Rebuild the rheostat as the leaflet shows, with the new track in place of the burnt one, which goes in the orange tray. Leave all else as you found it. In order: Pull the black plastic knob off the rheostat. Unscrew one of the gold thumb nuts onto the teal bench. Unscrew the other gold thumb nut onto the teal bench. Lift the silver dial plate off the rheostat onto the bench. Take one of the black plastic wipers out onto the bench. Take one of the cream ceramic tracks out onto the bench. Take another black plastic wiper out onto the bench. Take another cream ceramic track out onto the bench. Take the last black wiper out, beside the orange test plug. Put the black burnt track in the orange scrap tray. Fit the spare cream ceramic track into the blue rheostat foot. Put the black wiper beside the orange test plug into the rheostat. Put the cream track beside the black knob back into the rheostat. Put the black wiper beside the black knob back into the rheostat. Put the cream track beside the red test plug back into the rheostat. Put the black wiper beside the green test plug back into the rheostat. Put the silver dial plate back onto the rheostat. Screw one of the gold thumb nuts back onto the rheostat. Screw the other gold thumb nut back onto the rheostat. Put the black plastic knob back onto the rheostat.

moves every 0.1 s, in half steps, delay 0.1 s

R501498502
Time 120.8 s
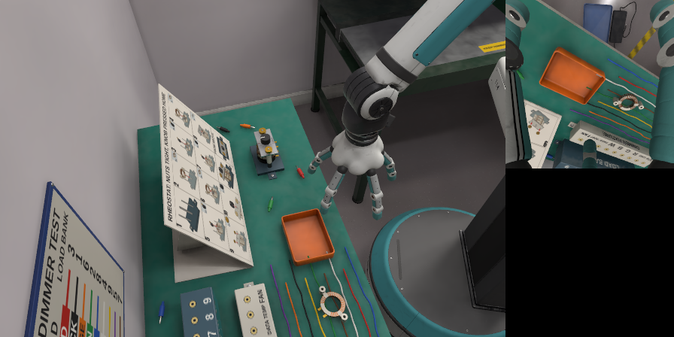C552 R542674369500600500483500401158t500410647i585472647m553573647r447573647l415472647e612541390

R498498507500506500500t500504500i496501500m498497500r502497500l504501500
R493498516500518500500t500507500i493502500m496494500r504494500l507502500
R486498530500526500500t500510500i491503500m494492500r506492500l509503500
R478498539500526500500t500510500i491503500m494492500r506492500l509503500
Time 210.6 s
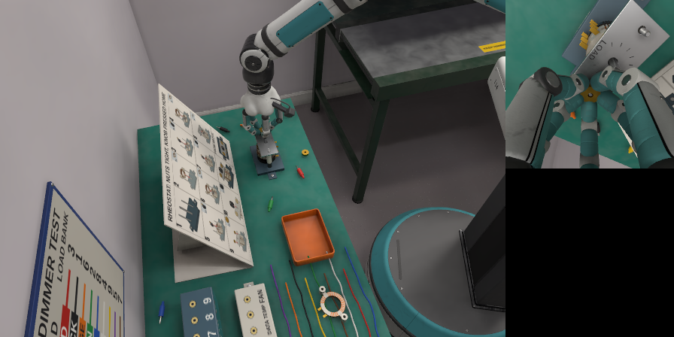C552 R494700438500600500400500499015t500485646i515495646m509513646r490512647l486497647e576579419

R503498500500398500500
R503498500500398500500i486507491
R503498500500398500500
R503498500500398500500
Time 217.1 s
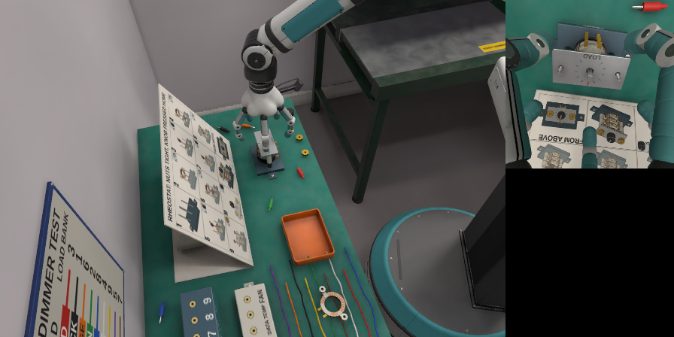C552 R496691429500600500436500423110t500437647i560480647m537551647r463551647l440480647e579571414

R501498502498598501500
R503498500500560500500
R503498500500520500500
hold
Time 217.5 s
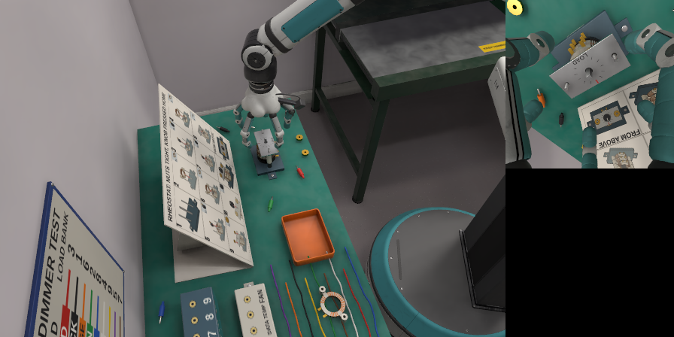C552 R495691429500600500402500478110t500437647i560480647m538551647r463551647l440480647e579571414

hold
R503518503
R503536503
R501542502
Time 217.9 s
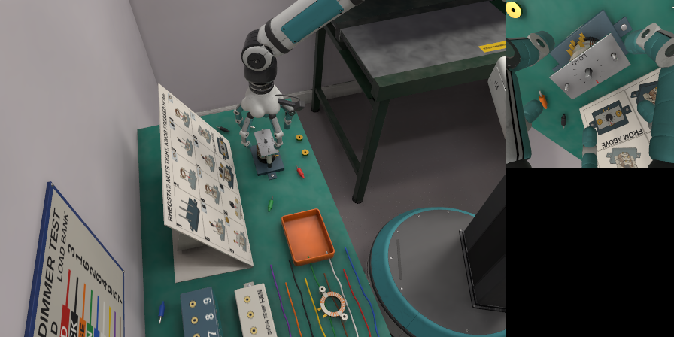C552 R496693429500600500402500479110t500437647i560480647m538551647r463551647l440480647e579572415

R501538502
R503532500
R503522500
R501510502
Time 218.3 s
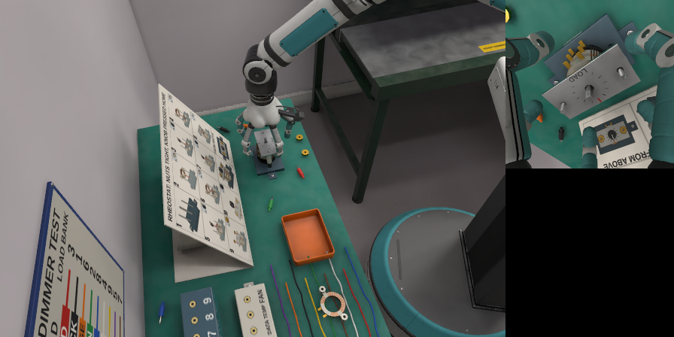C552 R496702429500600500402500479110t500437647i560480647m538551647r463551647l440480647e576577415

hold
hold
hold
R503498500500502500500t500504500i497501500m498498500r502497500l503501500
Rt500507500i494502500m496495500r504495500l506502500
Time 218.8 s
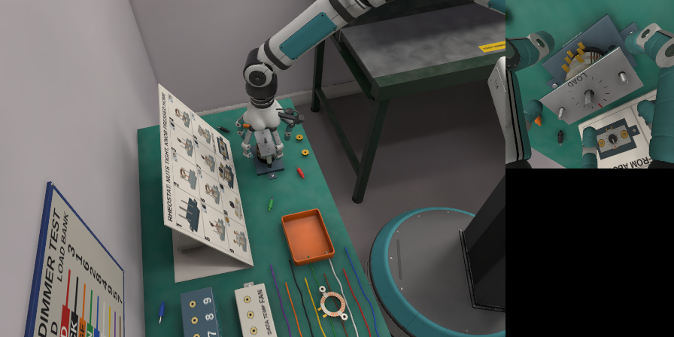C552 R495703429500600500402500479110t500437647i560480647m537551647r463551647l440480647e576578415

Rt500510500i491503500m494492500r506492500l509503500
Rt500511500i489504500m493491500r507491500l511504500
Rt500511500i498501500m493491500r507490500l502501500
Rt500511500i501499500m493491500r507490500l499499500
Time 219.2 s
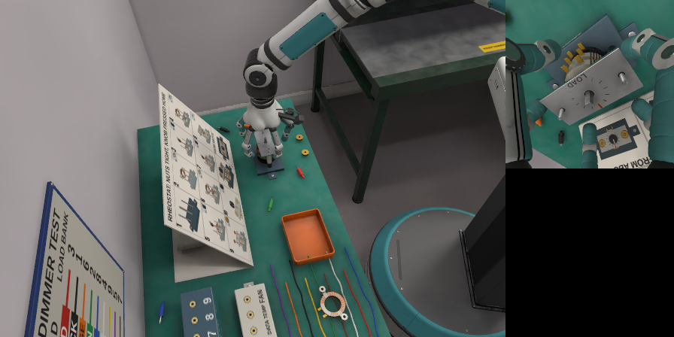C552 R496703429500600500402500480089t500449647i554483647m531543647r469543647l446483647e576578415

Rt500511500m493490500r507490500
Rt500511500m493490500r507490500
Rt500511500m493490500r507490500
Rt500511500m493490500r507491500
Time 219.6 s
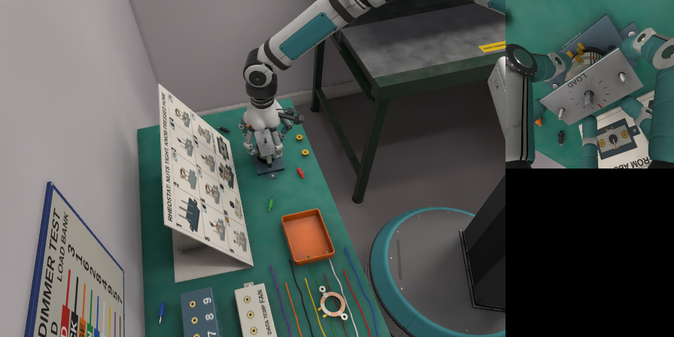C552 R495703429500600500402500480064t500461647i556482647m524533647r476532647l445482647e576578415

Rt500511500m493490500r507490500
Rt500502500i498501500m499498499r502497499l502501500
Rt500504497i492503499m497494496r503493496l507503499
Rt500507496i488504499m496491495r505491495l511504499
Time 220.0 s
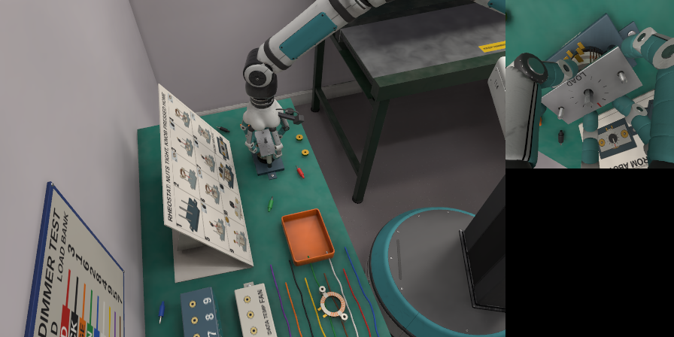C552 R495703429500600500402500480050t500468648i556482647m519528648r481528649l445482647e576578415

Rt500507496i490503499l509503499
R503496500r504491496
R503488500m497492497l508502499
R503476503
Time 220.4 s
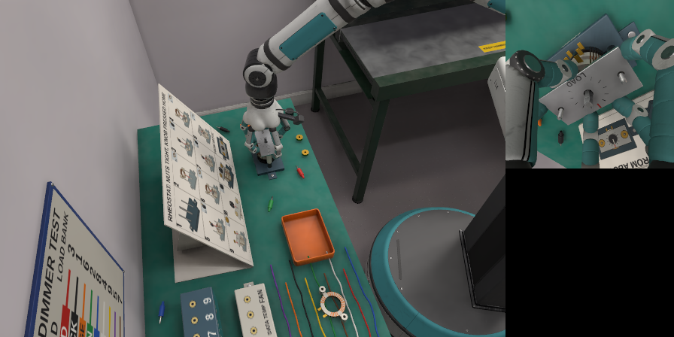C552 R495703429500600500402500480049t500468646i554483647m519527646r482527646l446483647e576578415

R503468503
R501466502
R503466500i491502499r502491497l508501499
R503470500
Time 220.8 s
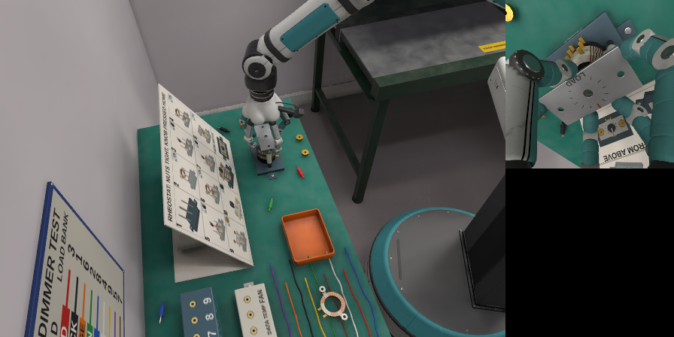C552 R495696429500600500402500480049t500467646i554483647m519527646r482527646l446482646e578574415

R501480502
hold
Rm499492498
hold
R507498502
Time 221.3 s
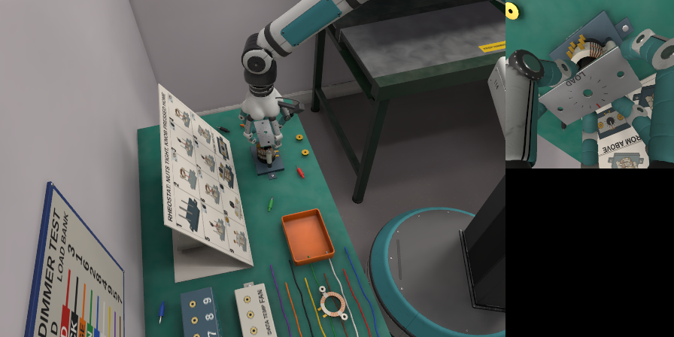C552 R495694429500600500402500480049t500467646i554483647m519527646r481526646l446482646e578573415

R519498508499498498500
R537498517
R559498524
R576502531502500499500
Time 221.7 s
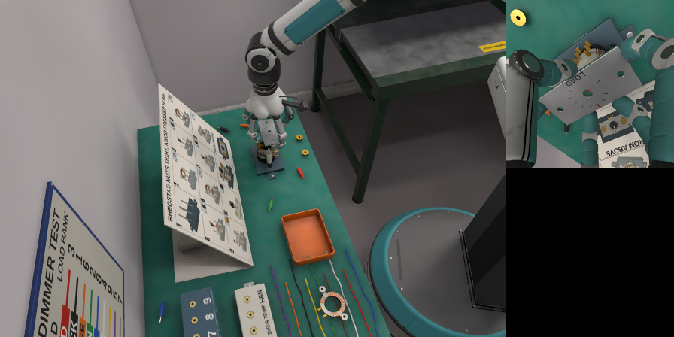C552 R499694430500600500402500479049t500467646i554482647m519526646r481526646l446482646e580571415

R582512534500500497500i490502499r502493498
R578528532
R563548526
R544562516500500497500
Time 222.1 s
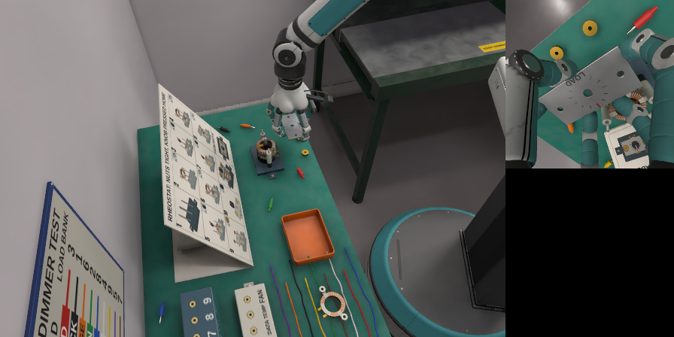C552 R516698437501600500402501479049t500467646i554482647m519526646r481526646l446482646e586564419

R525564508
R511558504
R504550502
R503540500m500493498r501492498
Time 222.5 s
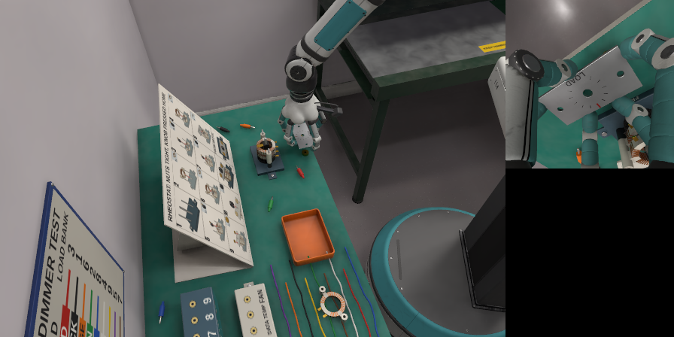C552 R522711439503600500402503479049t500467646i554482647m519526646r481526646l446482646e582569422

R503528500
R503518500
R501510502
hold
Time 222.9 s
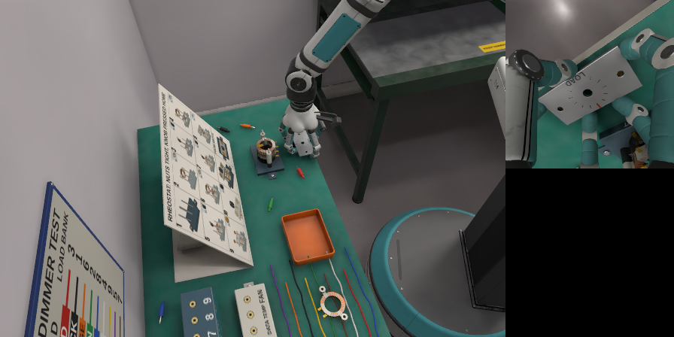C552 R522719439503600500402503479049t500467646i554482647m519526646r481526647l446482646e579574423

hold
Rt500506498i492502499m499494498r501494498l507502499
Rt500502499i497501500m500498499r500498499l503501500
Rt500499500i501500500m500501500r500501500l499500500
hold
Rm501501500r499501500l499500500
Rt500499500i501500500
Rt500497500i502499500m503502500r497502500l497499500
Rt500491500i506498500m505506500r495506500l494498500
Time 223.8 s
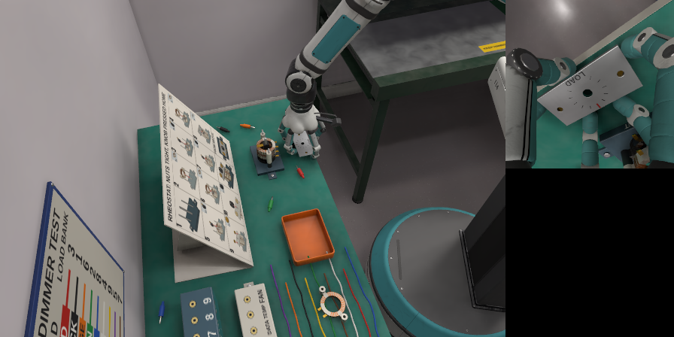C552 R522719439503600500402502479053t500464647i556482647m520528646r480528646l445482646e579575423

Rt500485500i509497500m509512500r491511500l491497500
Rt500485500i510497500m510514500r490514500l490497500
Rt500486500i511497500m509514500r490514500l489497500
Rt500488500i511497500m508512500r491512500l489497500
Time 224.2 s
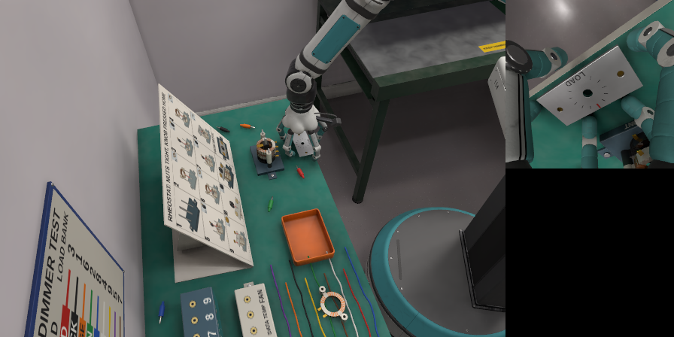C552 R522719439503600500402502479083t500449647i565479647m529540647r471539647l435479647e579575423

Rt500491500m506509500r494509500
Ri504499500l496499500
Ri500500499l499500500
R503488500i498500500l501500500
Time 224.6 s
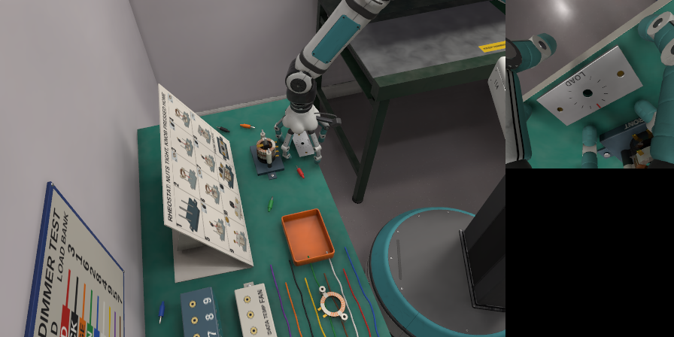C552 R522719439503600500402502479106t500439647i574476647m536549647r464549647l426476647e579575423

R503478500l502501500
R502472499i498501500l503501500
R503476500i497501500l503501500
R501484502i497501500l503501500
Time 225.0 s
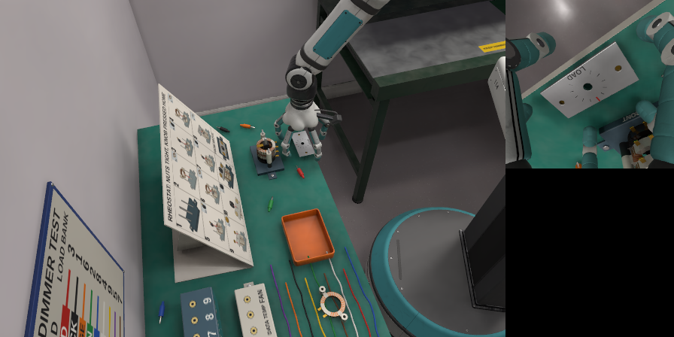C552 R522715439502600500402502479108t500438647i572477647m536550647r464550647l428477647e581571422

Ri497501500l503501500
Ri497501500l503501500
Ri497501500l503501500
R503496500t500497500i499500500m499499500r500499500l501500500
R503480500t500500499i497501500m497496500r503496500l504501500
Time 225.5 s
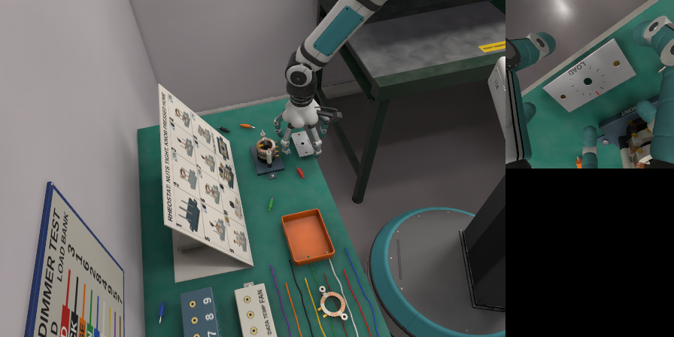C552 R522714439502600500402502479108t500438647i568478647m536550647r464550647l432478646e581571422

R503458500t500504500i494502500m495493500r505494500l507502500
R492432496t500509500i491503500m494491500r506492500l510503500
R480412491500500503500t500509500i489503500m494491500r507491500l511503500
R455420483t500506500i489504500m493491500r507490500l511503500
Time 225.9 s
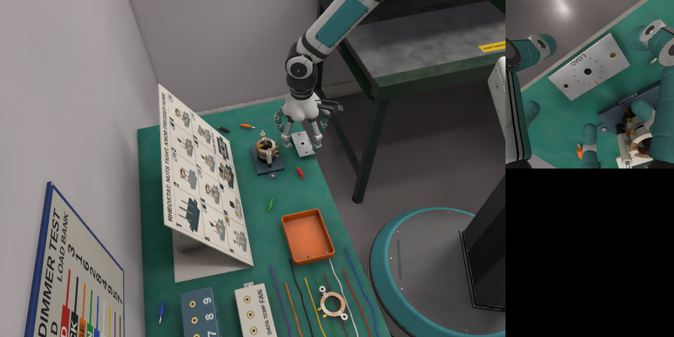C552 R521705439502600500402502479096t500441647i562480647m532544647r468545647l438480646e585566421

R430440472t500506500i489504500m493491500r507490500l511504500
R418466466500500500500t500508500i489504500m493490500r507490500l511504500
R419486468t500510500i489504500m493490500r507490500l511504500
R436496475500500503500t500511500i488503500m493490500r507490500l511504500
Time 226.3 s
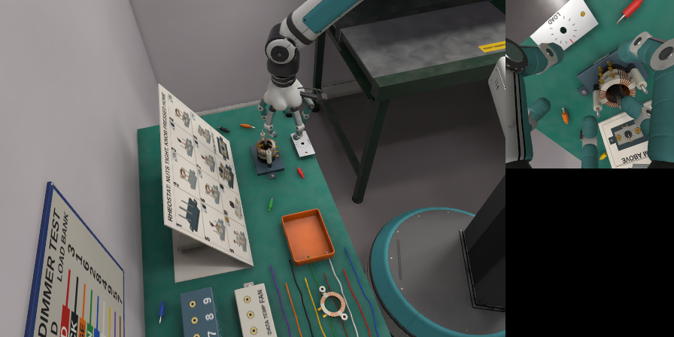C552 R507692433501600500402501479072t500450647i550484647m524534647r476533647l451484646e584565417

R454496481t500511500i488504500m493490500r507490500l511504500
R476496489t500511500i488504500m493491500r507491500l511504500
R492498496t500511500i489504500m497496500r503495500l511503500
Rt500511500i489504500m497496500r503496500l511503500
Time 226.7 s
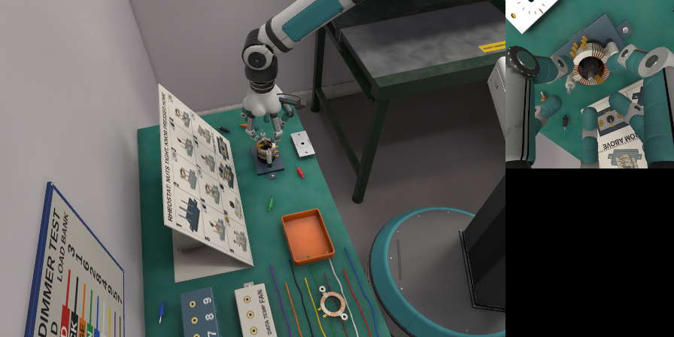C552 R496691429501600500402501479045t500464647i536488647m516522647r484522647l464489647e579571414

Ri489503500l511503500
Rt500503499i495501498m496494498r504495498l504501498
Rt500505497i492502496m494492495r506492495l508503496
R504502502t500502500i498501500m500501500r500501500l501501500
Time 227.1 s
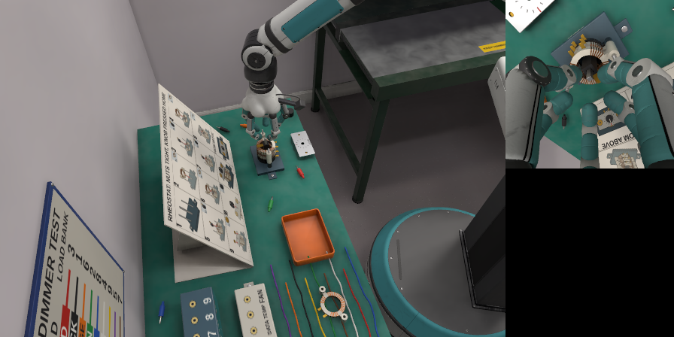C552 R496691429500600500402500479029t500474646i524492646m512517646r488517646l476492646e579571414

R504518502t500500501i500500501m501501501r499501501l499500501
R501534502t500501500i497501500m499499500r501499500l502501500
R501536502t500505498i493502497m496494497r504494497l507502497
R501530502t500500501i500500501m502502501r498502501l499500501
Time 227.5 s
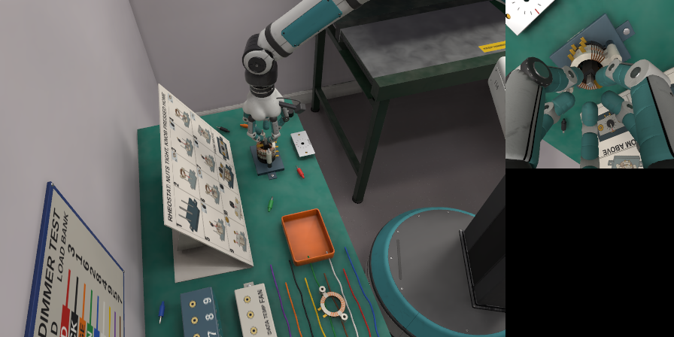C552 R496696429500600500402500479027t500476646i522493646m512516646r489516646l477493646e578574415

R501524502t500498501i502499501m503503501r497503501l498499501
R503522500t500498501i504499502m504505502r496506502l497499502
R503518500m502503501r498503501
R501514502
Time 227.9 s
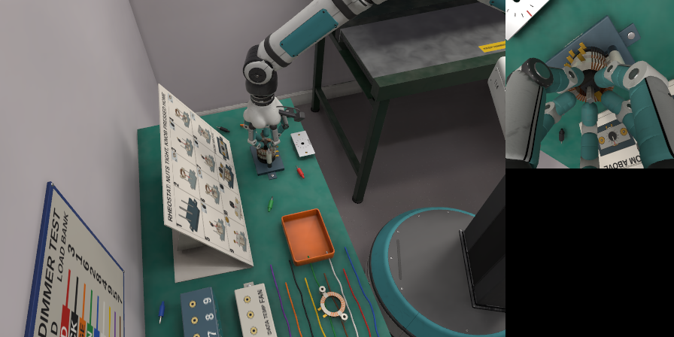C552 R496702429500600500402500479028t500476646i521493646m513517646r488517646l478493646e576577415

hold
hold
hold
R503500500498502501500t500502500i497501500m498498500r502498500l502501500
Rt500504500i496501500m497497500r502497500l504501500
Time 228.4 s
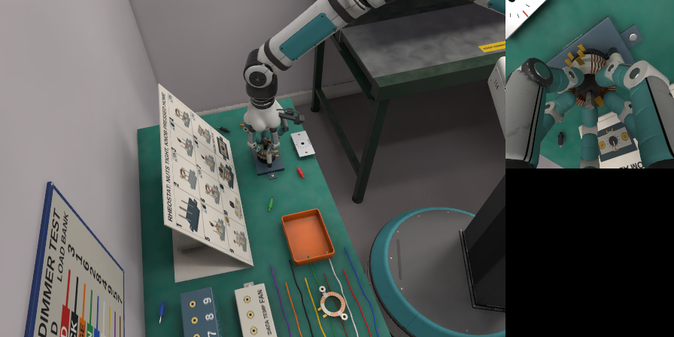C552 R496704429500600500402500479030t500477646i522493646m513518646r487518646l478493646e575578415

Rr502497500
Rt500504500i496501500m498496500r502496500l504501500
Rt500504500i496501500m498496500r503496500l504501500
Ri496501500m498496500
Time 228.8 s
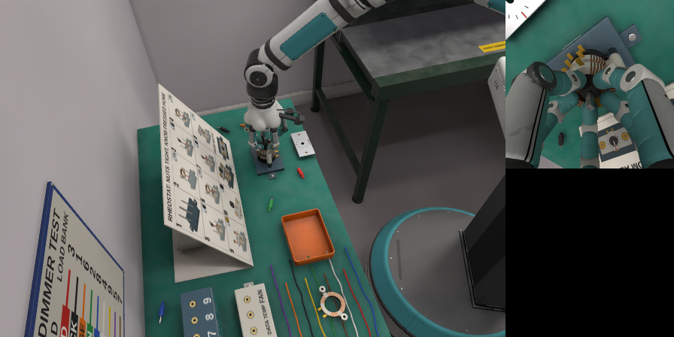C552 R496704429500600499402500480022t500481646i518494646m511515646r489515646l482494646e575578415

Rt500504500i496502500m500501500r500501500l504502500
R504498502t500504501i496502501m500501500r500501500l504502501
Ri500501500
Rt500501499i497501498m497496498r503496498l502500498
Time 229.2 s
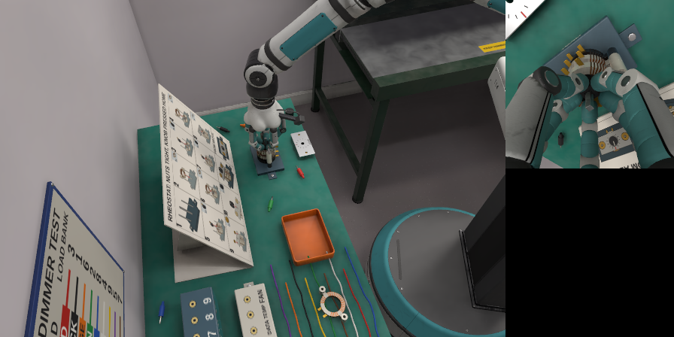C552 R496704429500600499402500480018t500485647i515496647m510515647r489515647l485495647e576578415

Rt500503497i492502495m494491496r506491496l507501495
R501496502t500506495i487503492m492488492r508488492l511503492
R503484500t500507496m492489493r508489493
R504470502t500507496
